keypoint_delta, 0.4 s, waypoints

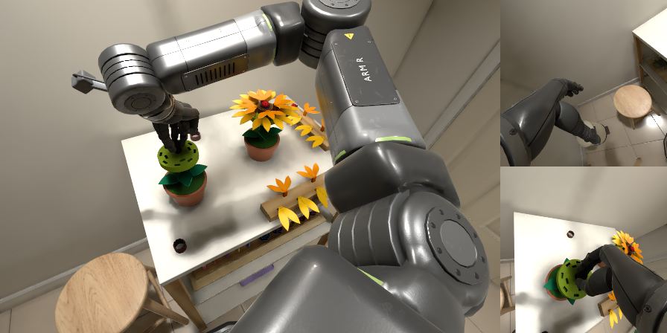R -156 369 392, -4 100 -7, 20 8 98, 12, tips 15 34 124, 23 60 125, 6 62 125, -10 43 56, -22 42 51. L -467 269 3, 0 100 1, 60 0 -80, 96, tips 15 12 123, 21 -106 124, 4 -106 125, -13 -107 122, -28 -104 102. Base. Head -47 46. Camera 1364, 3 74 67, 100 -4 0

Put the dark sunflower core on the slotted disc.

R500507500503500512498498488t500507498i500497499m501495498r500500500l501500501 L500500500 B500500500 E501500
